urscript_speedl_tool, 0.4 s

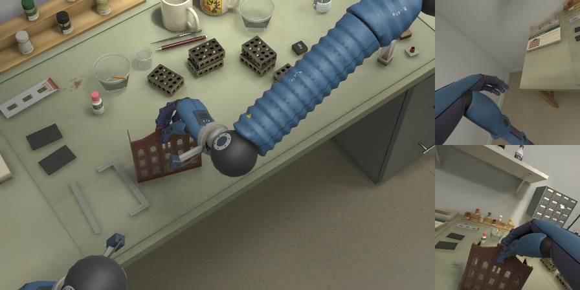R -123 1240 858, -53 81 24, -17 -38 91, 4, tips 15 29 144, 23 48 142, 6 48 142, -10 48 138. L -272 1147 421, 0 100 0, 99 0 -17, 116, tips 15 27 139, 23 -111 142, 6 -111 142, -10 -112 137. Camera 1410, -1 83 55, 100 1 0

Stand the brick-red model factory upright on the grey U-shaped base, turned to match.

speedl(in_tool([0.006, 0.004, -0.011, 0.00, 0.00, 0.00]), a=5) # right
rq_move(255) # right
set_thumb([0.003, 0.028, -0.002]) # right
set_index([-0.003, -0.015, -0.006]) # right
set_middle([-0.002, -0.011, -0.004]) # right
set_ring([0.000, -0.001, -0.003]) # right
speedl(in_tool([0.000, 0.000, 0.000, 0.00, 0.00, 0.00]), a=5) # left
rq_move(0) # left
set_thumb([0.000, 0.000, 0.000]) # left
set_index([0.000, 0.000, 0.000]) # left
set_middle([0.000, 0.000, 0.000]) # left
set_ring([0.000, 0.000, 0.000]) # left
